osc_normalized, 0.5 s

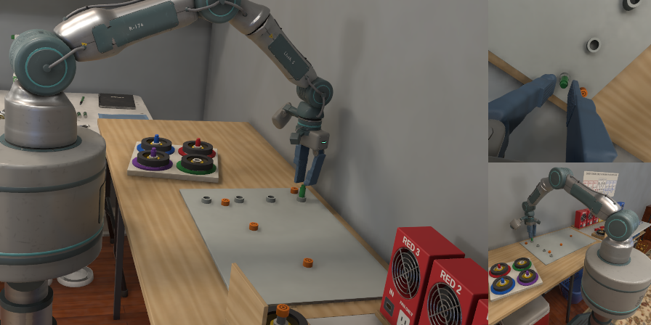R 712 124 69, 0 0 -100, -40 92 0, 24. Base. Camera 40 -1373 676, 30 89 -33, 95 -28 11

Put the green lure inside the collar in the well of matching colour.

[0.010, -0.022, -0.162, 0.000, 0.000, 0.000, 0.46, 0.000, 0.000, 0.000]
